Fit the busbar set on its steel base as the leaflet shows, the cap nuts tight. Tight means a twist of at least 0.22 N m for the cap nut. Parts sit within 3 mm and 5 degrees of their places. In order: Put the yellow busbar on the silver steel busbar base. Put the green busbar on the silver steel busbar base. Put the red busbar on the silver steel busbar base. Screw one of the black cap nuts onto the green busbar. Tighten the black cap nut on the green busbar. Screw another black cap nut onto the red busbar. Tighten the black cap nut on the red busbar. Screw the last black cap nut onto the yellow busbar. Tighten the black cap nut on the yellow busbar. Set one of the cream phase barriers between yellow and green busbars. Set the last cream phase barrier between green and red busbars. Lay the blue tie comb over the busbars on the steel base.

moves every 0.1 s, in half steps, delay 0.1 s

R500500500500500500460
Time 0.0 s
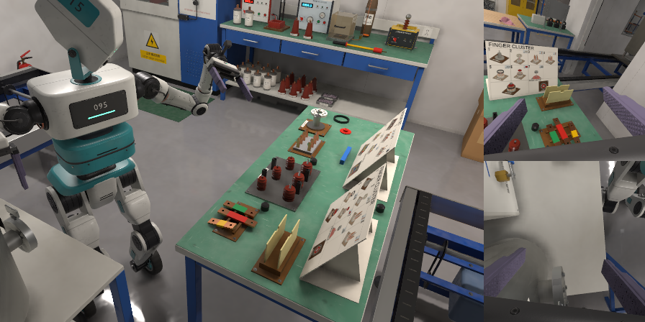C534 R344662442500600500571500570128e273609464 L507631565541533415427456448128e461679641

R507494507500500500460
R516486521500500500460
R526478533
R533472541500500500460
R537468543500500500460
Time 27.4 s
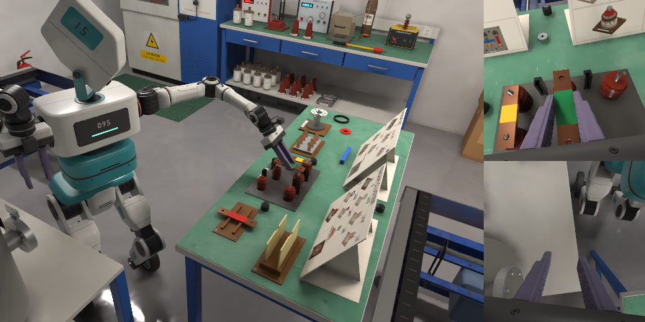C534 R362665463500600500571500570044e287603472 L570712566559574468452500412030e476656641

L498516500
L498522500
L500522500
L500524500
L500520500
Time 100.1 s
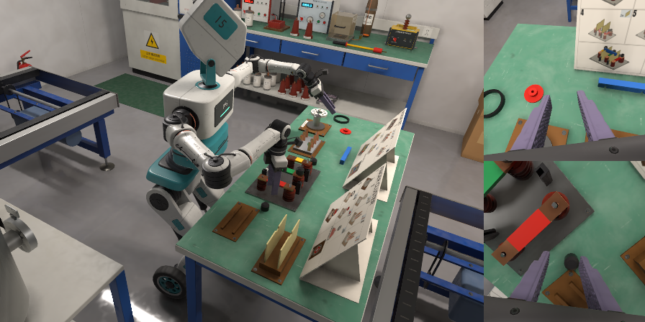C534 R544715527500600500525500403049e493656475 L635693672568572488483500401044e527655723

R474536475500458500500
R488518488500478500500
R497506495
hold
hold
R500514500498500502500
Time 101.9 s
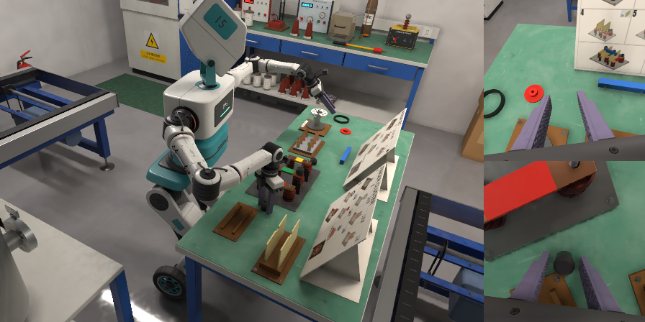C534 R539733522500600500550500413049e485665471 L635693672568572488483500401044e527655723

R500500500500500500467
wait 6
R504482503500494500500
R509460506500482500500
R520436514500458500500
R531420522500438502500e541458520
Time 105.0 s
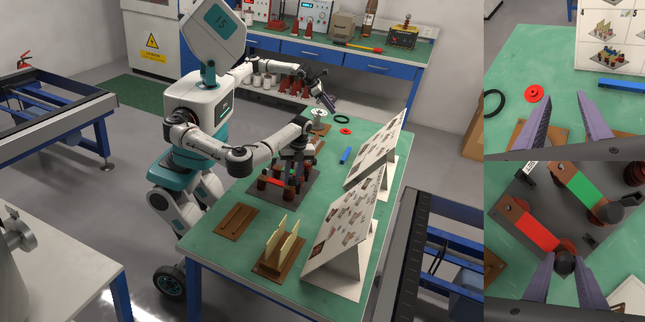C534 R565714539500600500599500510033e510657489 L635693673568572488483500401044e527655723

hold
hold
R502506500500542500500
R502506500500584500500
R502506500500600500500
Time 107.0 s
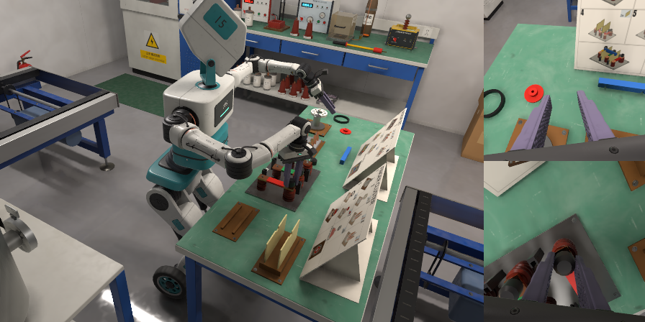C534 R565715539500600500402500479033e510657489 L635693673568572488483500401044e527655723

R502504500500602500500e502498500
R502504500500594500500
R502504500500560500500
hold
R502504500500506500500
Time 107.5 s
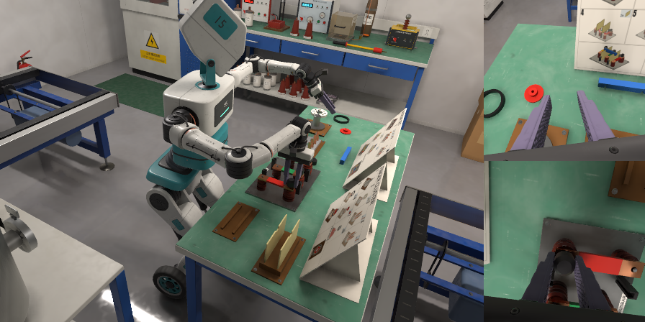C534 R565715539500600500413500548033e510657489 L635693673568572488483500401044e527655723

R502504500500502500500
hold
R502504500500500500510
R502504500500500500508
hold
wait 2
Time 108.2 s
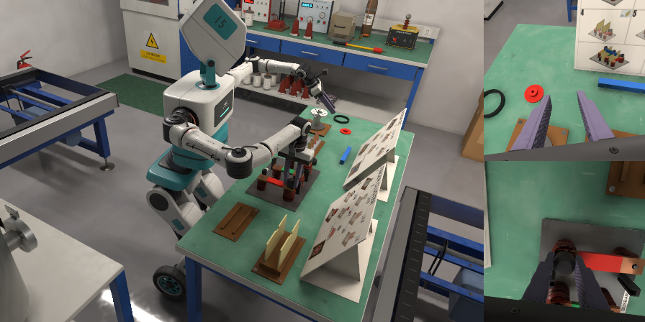C534 R565715539500600500414500550037e510657489 L635693672568572488483500401044e527655723

hold
R500500500500492500500
R500500500500454500500
R500500500500414500500
R500500500500394500500
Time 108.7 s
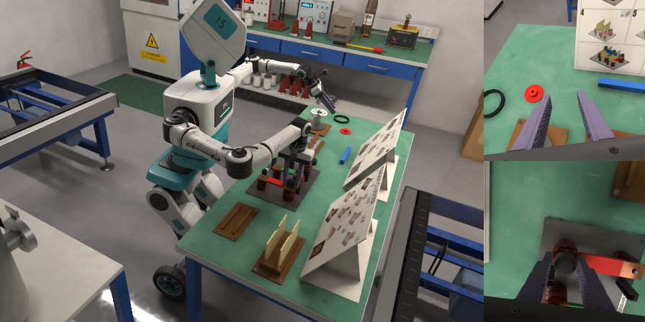C534 R565715539500600500404500529041e510657489 L635693672568572488483500401044e527655723

R500500500500392500500
R500500500500392500500
R500500500500390500500
R500500500500390498500
R500500500500390498500
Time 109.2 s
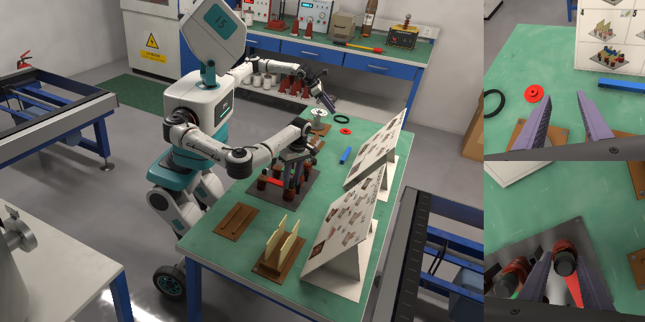C534 R565715539500600500426500433041e510657489 L635693672568572488483500401044e527655723

R500500500500392500500
R500500500500392500500
R500500500500390500500
R500500500500390500500
R500500500500392500500
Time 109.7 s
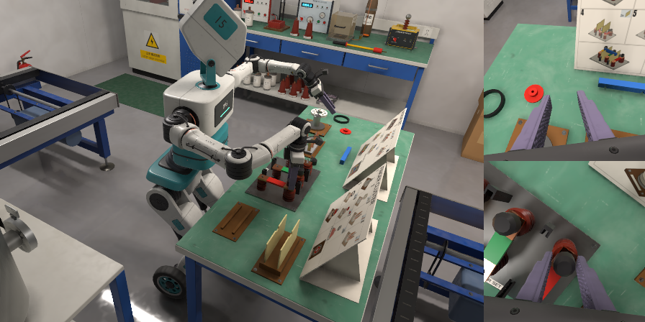C534 R565715539500600500519500402041e509657489 L635693672568572488483500401044e527655723

R500500500500392500500
R500500500500390500500
R500500500500390500500
R500500500500392500500
R500500500500392500500
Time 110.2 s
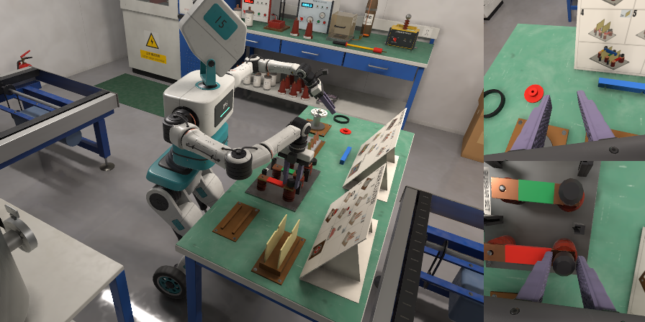C534 R565715539500600500590500456041e509657489 L635693672568572488483500401044e527655723

R500500500500390500500
R500500500500390500500
R500500500500392500500
R500500500500392500500
R500500500500390500500
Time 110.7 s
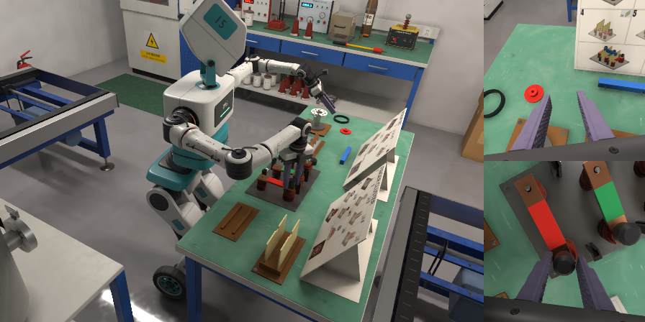C534 R565715539500600501578500562041e510658489 L635693672568572488483500401044e527655723

R500500500500390500500
R500500500500390500500
R500500500498392500500
R500500500498392500500
R500500500500398500500
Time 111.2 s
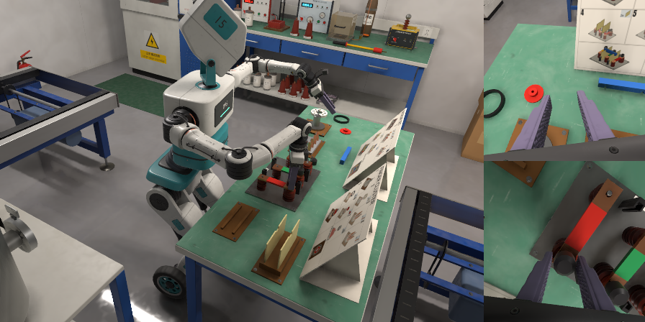C534 R565715539500600500497500600041e510658489 L635693672568572488483500401044e527655723

R500500500500436500500
R500500500500478500500
hold
R500500500500500500460
hold
hold
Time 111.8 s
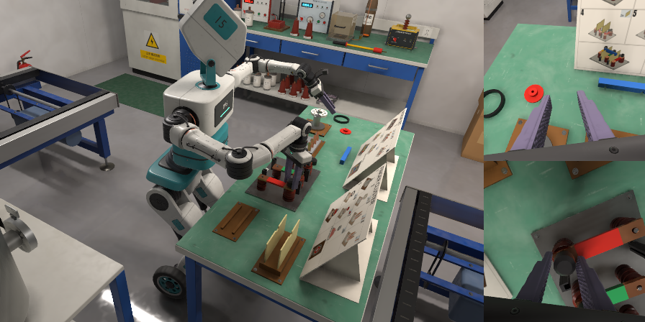C534 R565715539500600500450500587041e510657489 L635693672568572488483500401044e527655723

hold
hold
hold
R500500498500508500500
R500500498500546500500e500494498
R500500498500586500500
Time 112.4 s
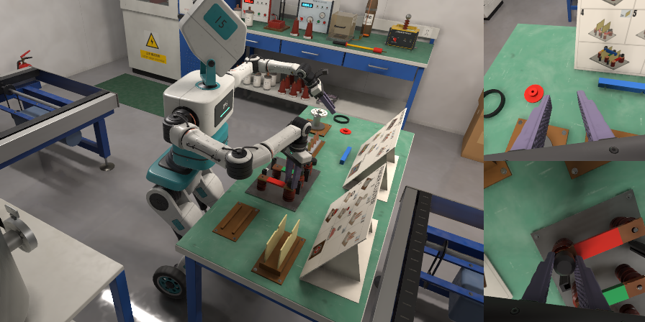C534 R565715539500600500452500588033e510657489 L635693673568572488483500401044e527655723

R500500500500606500500
R500500500500610500500
R500500500500610500500
R500500500500608500500
R500500500500608500500
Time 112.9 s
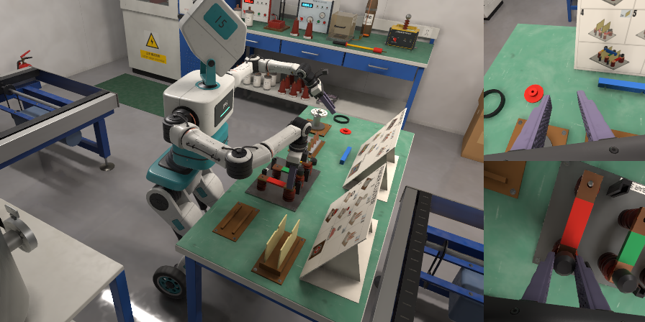C534 R565715539499600500542500591033e510657489 L635693672568572488483500401044e527655723

R500500500500610500500
R500500500500610500500
R500500500500608500500
R500500500500608500500
R500500500500610500500e500494498
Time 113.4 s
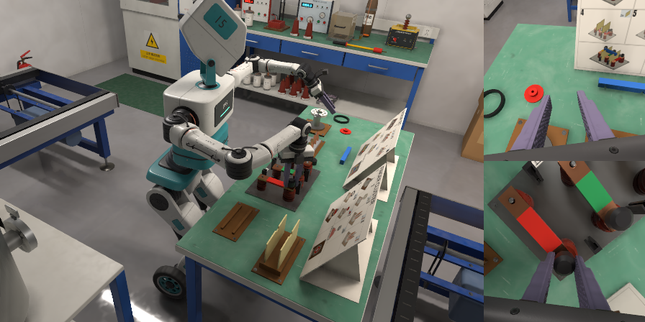C534 R565715539500600500600500501033e509658489 L635693672568572488483500401044e527655723

R500500500500610500500
R502500500500610500500
R502500500500610500500
R502500500500608500500
R502500500500608500500
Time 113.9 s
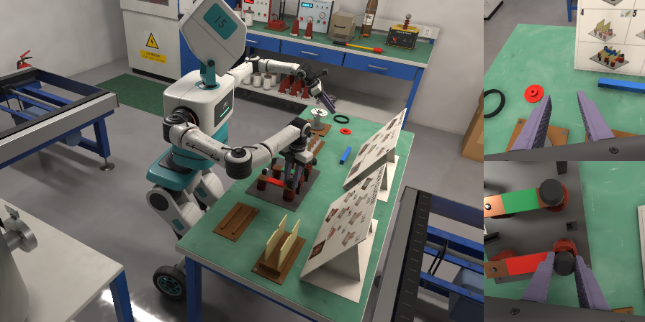C534 R565715539500600500561500421033e509657489 L635693672568572488483500401044e527655723

R502500500500610500500
R502500500500610500500
R502500498500610500500
R502500498500610500500
R502500498500610500500
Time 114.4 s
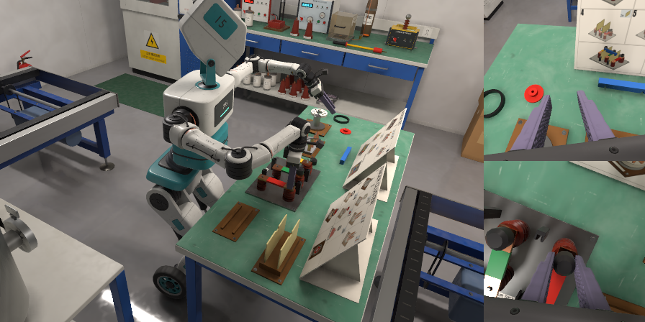C534 R565715539500600500454500411033e510657489 L635693673568572488483500401044e527655723

R502500498500608500500
R502500498500608500500
R500500498500610500500e502496500
R500500498500610500500
R500500498500610500500
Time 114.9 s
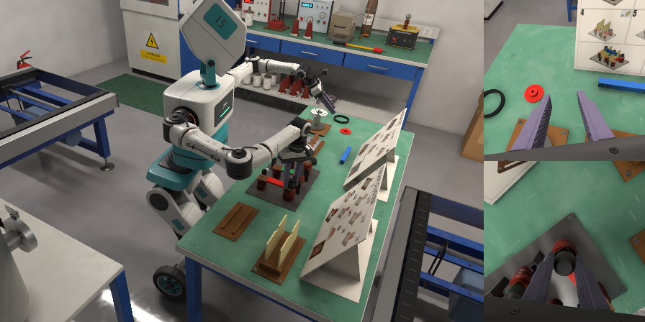C534 R565715539500600500400500493033e510657489 L635693673568572488483500401044e527655723

R500500498500602500500
R500500498500564500500
hold
R500500498500504500500
hold
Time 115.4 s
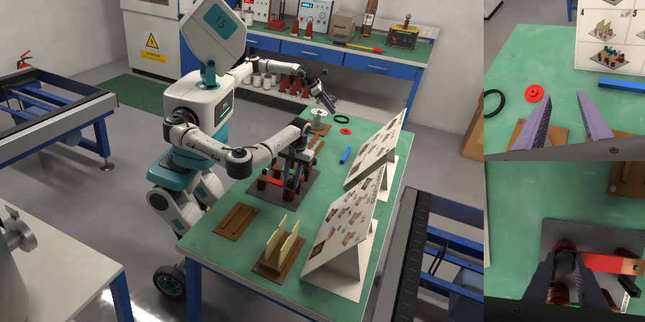C534 R565715539500600500413500550033e510657489 L635693673568572488483500401044e527655723

hold
R500500498500498500510
R500500498500498500508
hold
hold
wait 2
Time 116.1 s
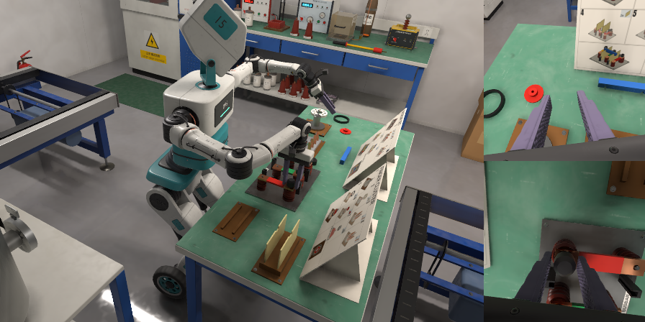C534 R565715539500600500413500550041e510657489 L635693672568572488483500401044e527655723

R500500502500492500500
R500500502500454500500
R500500500500414500500
R500498500500394500500
R500498500500392500500
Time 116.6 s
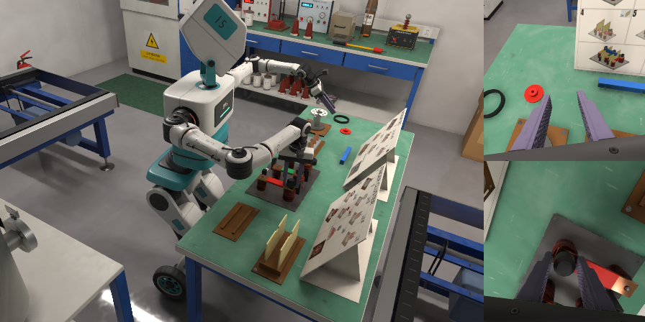C534 R565715539500600500400500498041e510657489 L635693672568572488483500401044e527655723

R500498500500390500500
R500498500500390500500
R500498500500392500500
R500500500500392500500
R500500500500390500500
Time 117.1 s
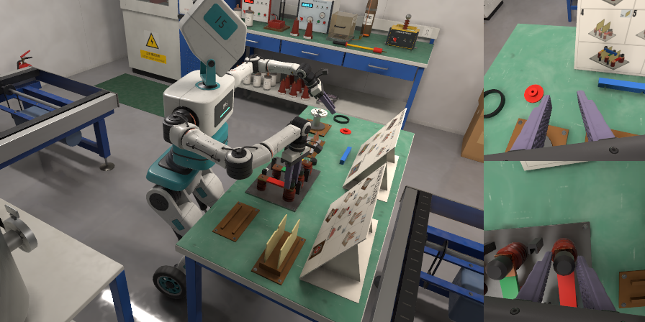C534 R565715539500600500449500414041e510657489 L635693672568572488483500401044e527655723

R500500500500390500500
R500500500500392500500
R502500500502392500500
R502500500502390500500
R500500500500390500500
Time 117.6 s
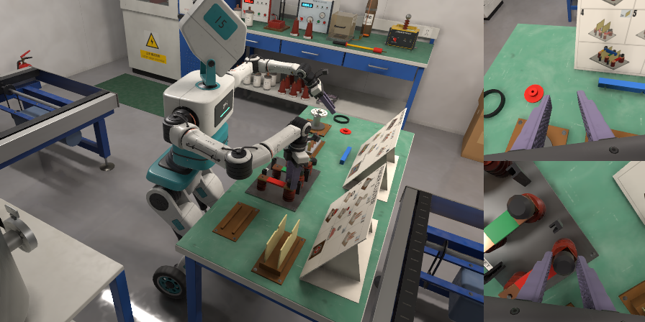C534 R565715539500600500548500412041e510657489 L635693672568572488483500401044e527655723

R498500500500390500500
R500500500500392500500
R500500500500392500500
R500500500500390500500
R500500500500390500500
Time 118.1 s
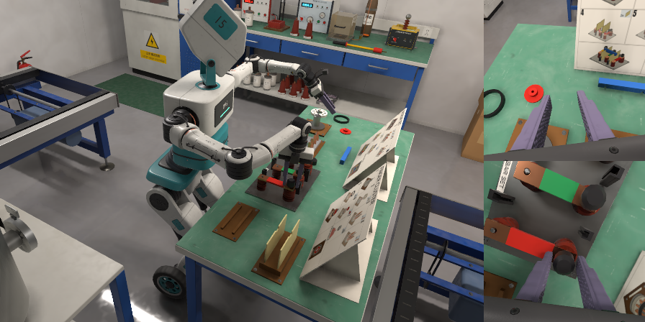C534 R565715539500600500600500496041e510657489 L635693672568572488483500401044e527655723

R500500500500392500500
R500500500500392500500
R500500500500390500500
R500500500500390500500
R500500500500390500500
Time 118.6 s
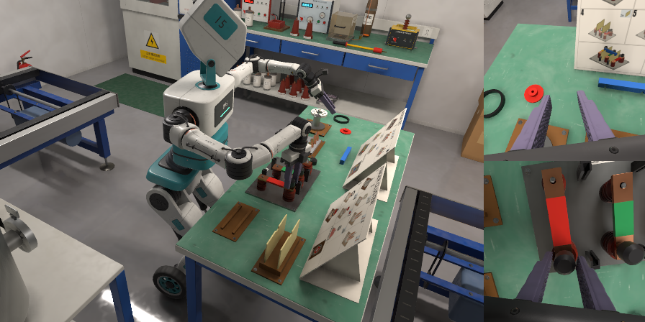C534 R565715539500600500555500584041e510658489 L635693672568572488483500401044e527655723

R500500500500392500500
R500500500500392500500
R500502500500390500500
R500502500498398500500
R500500500498436500500
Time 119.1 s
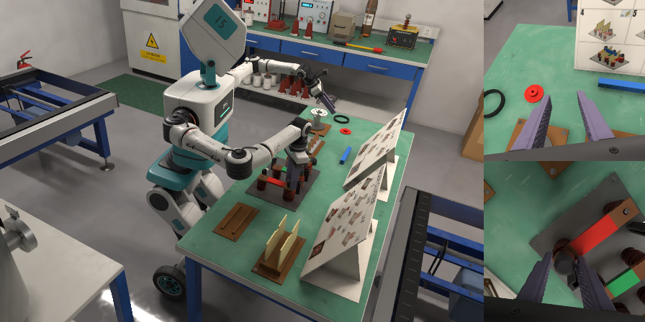C534 R565715539500600500459500591041e510658489 L635693672568572488483500401044e527655723

hold
hold
R500500500500500500460
hold
hold
hold
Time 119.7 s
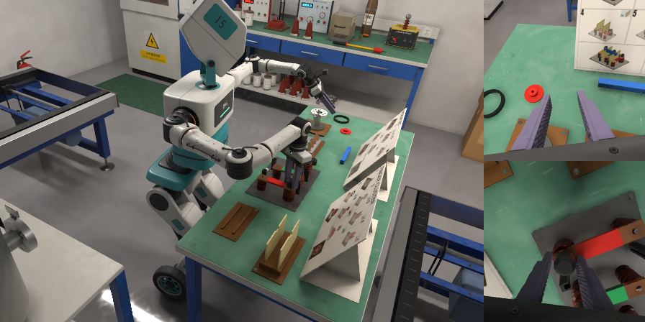C534 R565715539500600499450500586034e510657489 L635693672568572488483500401044e527655723

hold
hold
R500500500500508500500
R500500500500546500500e502494500
R500500500500588500500
R500500500500606500500
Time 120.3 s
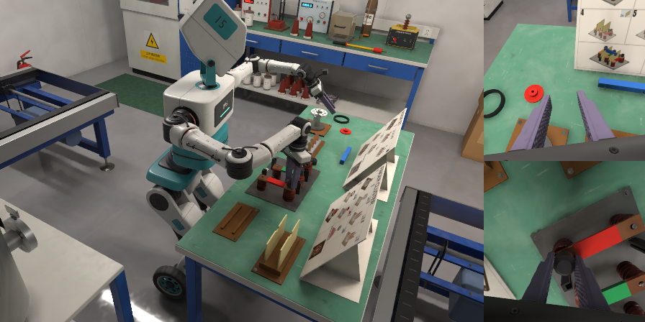C534 R565715539500600499463500593032e510657489 L635693672568572488483500401044e527655723

R500500500500608500500
R500500500500608500500
R500500500500610500500
R500500500500610500500
R500500500500608500500
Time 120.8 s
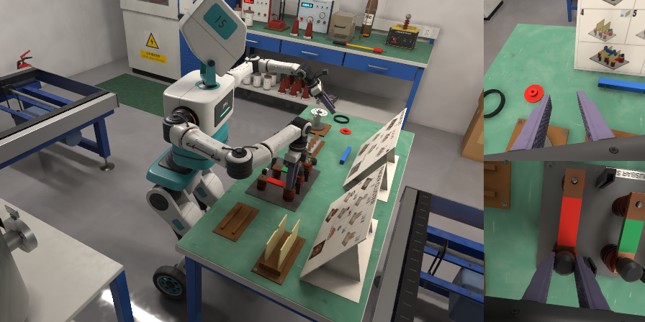C534 R565715539499600500567500574032e510657489 L635693672568572488483500401044e527655723

R500500500500608500500
R500500500500610500500
R500500500500610500500e500496498
R500500500500610500500
R500500500500610500500
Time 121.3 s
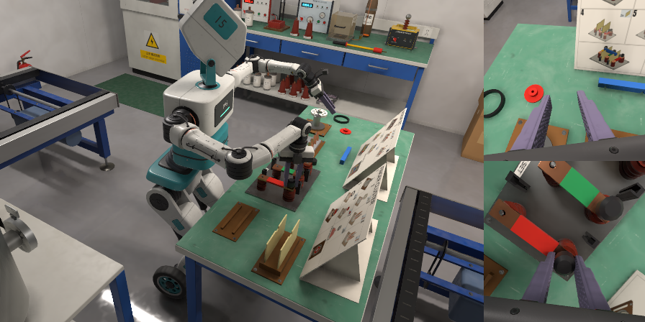C534 R565715539500600500598500481032e510657489 L635693673568572488483500401044e527655723

R500500500500608500500
R500500500500608500500
R500500500500610500500
R500500500500610500500
R500500498500608500500
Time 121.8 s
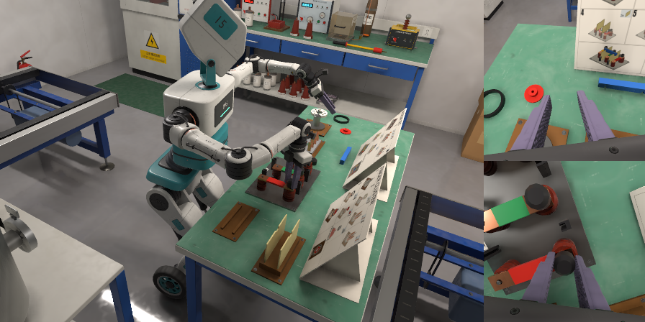C534 R565715539500600501535500406032e509657489 L635693672568572488483500401044e527655723

R500500498500608500500
R500500498500610500500
R500500500500610500500
R500500500500610500500e502494500
R500500500500610500500
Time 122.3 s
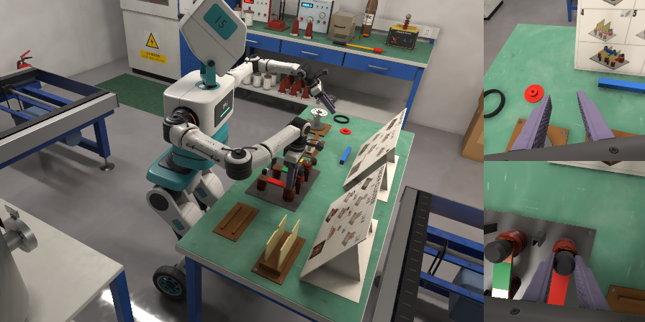C534 R565715539501600500446500416032e509658489 L635693673568572488483500401044e527655723

R500500498500608500500
R500500498500608500500
R500500498500610500500
R500500500500610500500
R500500500500602500500
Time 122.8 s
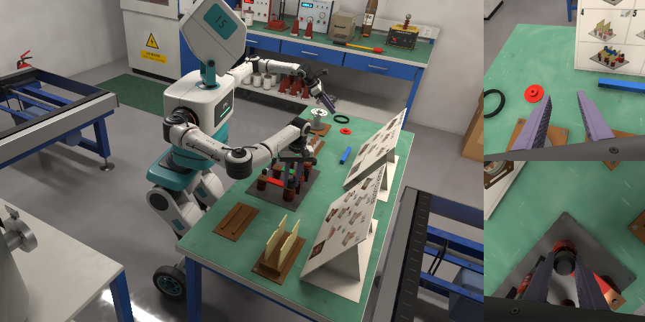C534 R565715539500600500401500513032e510657489 L635693673568572488483500401044e527655723

R500500500500564500500
hold
hold
R500500498500500500500
hold
hold
R500500500500500500510
R500500500500500500509
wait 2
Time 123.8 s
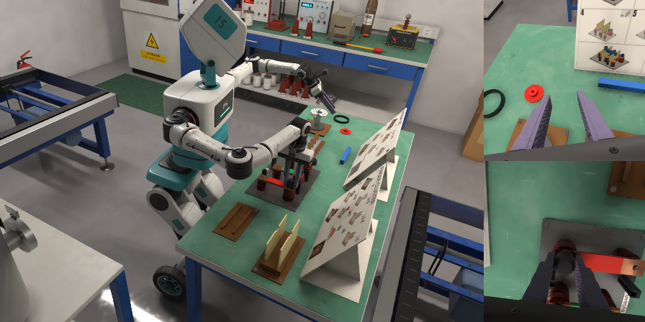C534 R565715539500600500413500549032e510657489 L635693672568572488483500401044e527655723

hold
hold
R500500500500476500500
R500500500500432500500
R500500500500402500500
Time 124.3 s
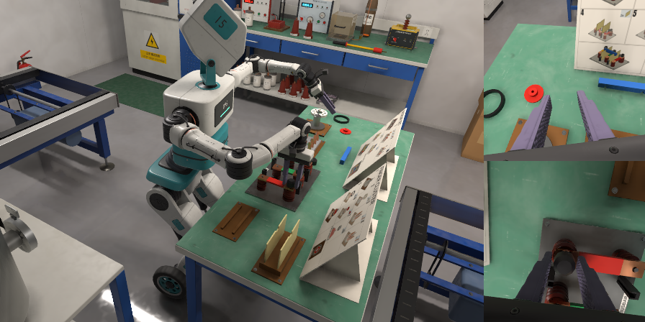C534 R565715539500600499407500537041e510657489 L635693672568572488483500401044e527655723

R500500500500392500500
R500500500500390500500
R500500500500390500500
R500500500500392500500
R500500500500392500500
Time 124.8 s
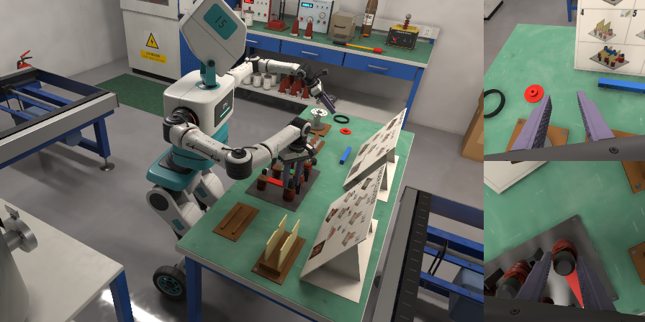C534 R565715539500600500420500440041e510657489 L635693672568572488483500401044e527655723

R502500500500390500500
R502500500500390500500
R500500500500390500500
R500500500500392500500
R500500500500392500500
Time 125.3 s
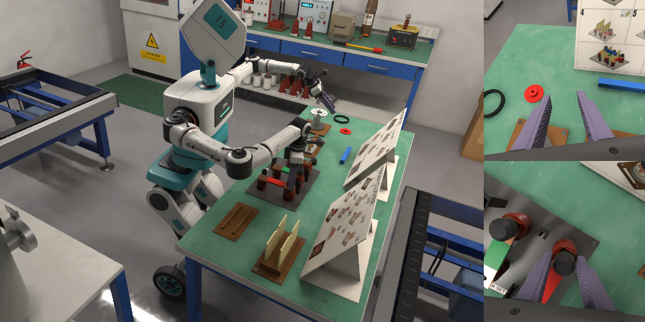C534 R565715539500600500510500401041e510657489 L635693672568572488483500401044e527655723

R500500500500390500500
R500500500500390500500
R500500500500392500500
R500500500500392500500
R500500500500390500500
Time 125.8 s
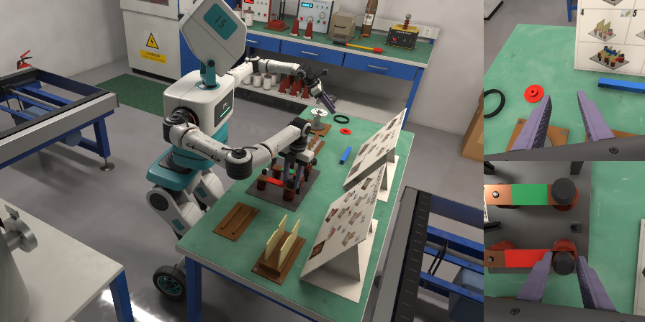C534 R565715539500600500590500457041e510658489 L635693672568572488483500401044e527655723

R498500500500390500500
R498500500500392500500
R500500500500392500500
R500500500500390502500
R500500500500390502500
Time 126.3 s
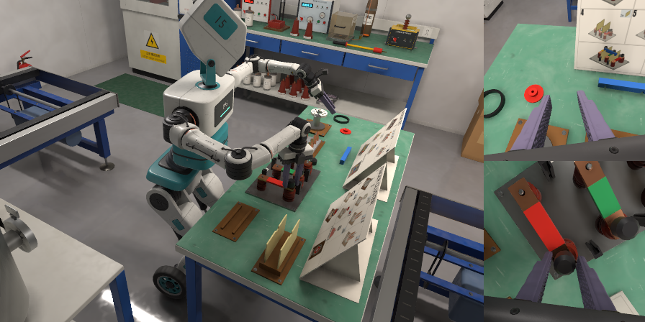C534 R565715539500600500584500555041e510658489 L635693672568572488483500401044e527655723

R500500500500390500500
R500500500500392500500
R500500500500392500500
R500500500500390500500
R500500500500390500500
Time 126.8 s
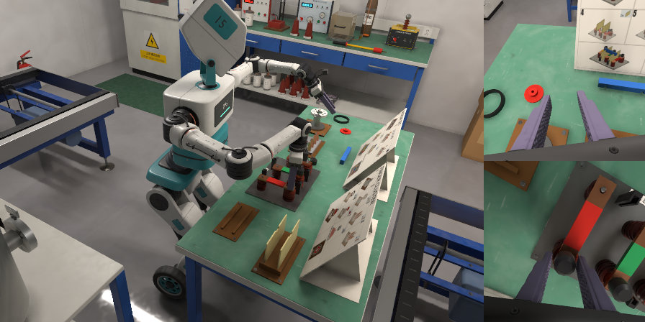C534 R565715539499600500496500600041e510658489 L635693672568572488483500401044e527655723

R500500500500416500500
R502500500500460500500
hold
hold
R500498500500500500460
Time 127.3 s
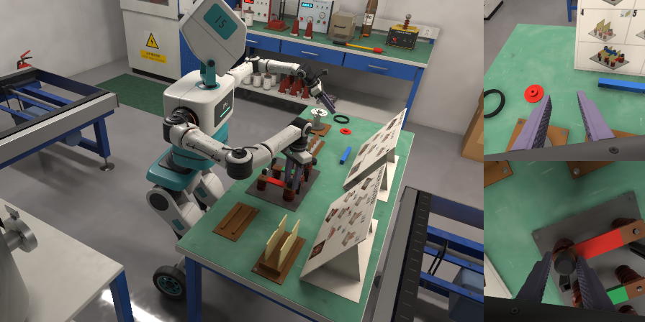C534 R565715539499600500449500586041e510658489 L635693672568572488483500401044e527655723

hold
R500500500
hold
hold
hold
R500500498498526500500
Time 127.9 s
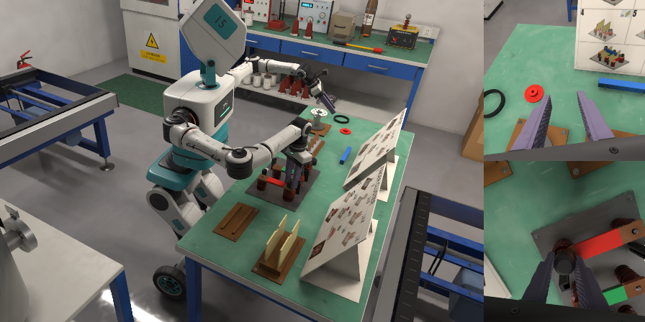C534 R565715539499600500449500586033e510657489 L635693673568572488483500401044e527655723

R500500498498568500500
R500502498498598500500e500496498
R500502500498608500500
R500502500498610500500
R500502500498610500500
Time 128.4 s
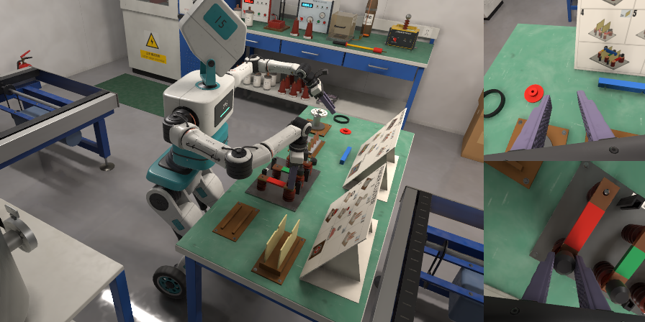C534 R565715539499600501521500598033e510657489 L635693672568572488483500401044e527655723

R500502500498610500500
R500502500500608500500
R500502500500608500500
R500502500500610502500
R500502500500610502500
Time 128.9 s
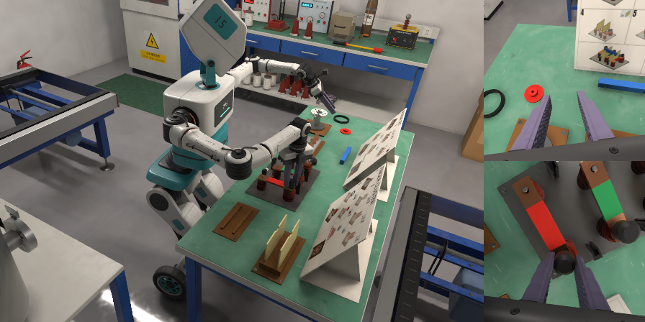C534 R565715539500600501597500522033e509658489 L635693672568572488483500401044e527655723

R500502500500610500500
R500502500500610500500e500494498
R500502500500610502500
R502502500500608500500
R502502500500608500500
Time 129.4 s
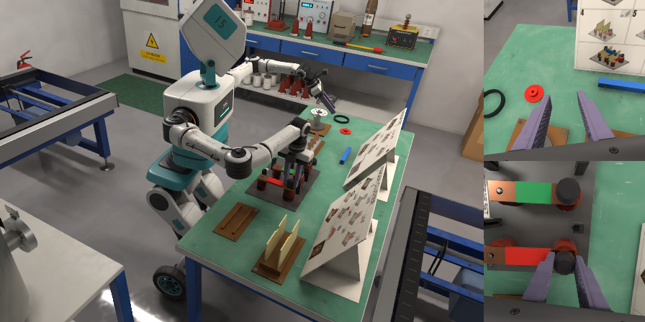C534 R565715539501600500576500435033e509657489 L635693672568572488483500401044e527655723

R502502500502610500500
R502502500502610500500
R502502500500610500500
R502502500500610500500
R502502500502610500500
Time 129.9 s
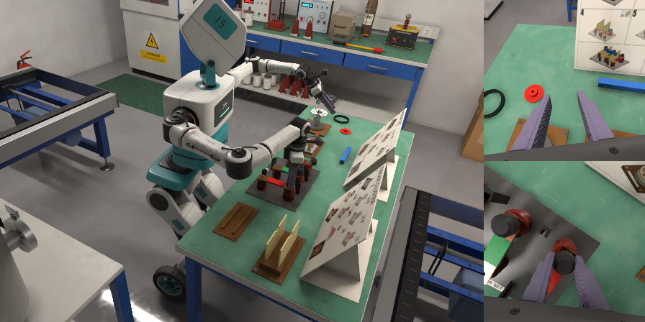C534 R565715539500600500474500403033e510657489 L635693672568572488483500401044e527655723

R502502498500610500500
R502502498500610500500
R502502498500610498500
R502502498500610498500
R500502498500610500500e500494498
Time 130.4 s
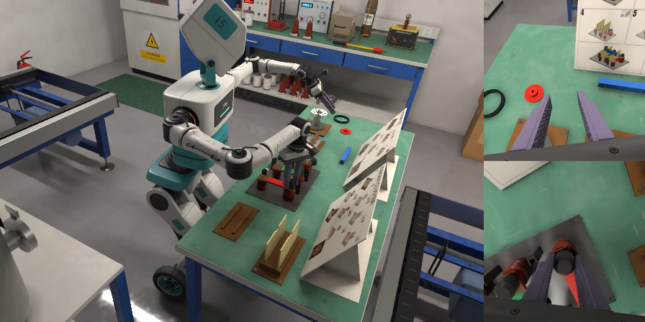C534 R565715539500600499404500473033e510658489 L635693673568572488483500401044e527655723

R500502498500610500500
R500502498500608500500
R500502498500584500500
R500502498500542500500
hold
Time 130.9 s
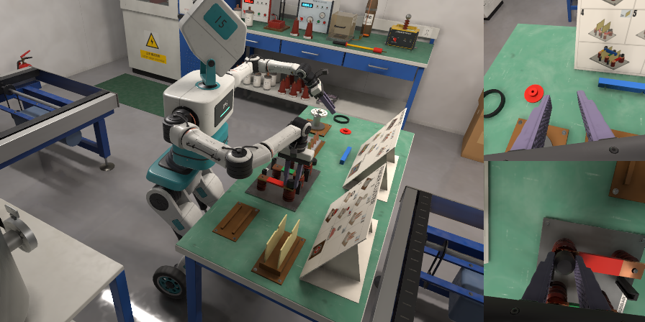C534 R565715539499600500413500549033e510657489 L635693673568572488483500401044e527655723

hold
R500502498500500500510
R500502498500500500508
hold
hold
R500498500500490498500
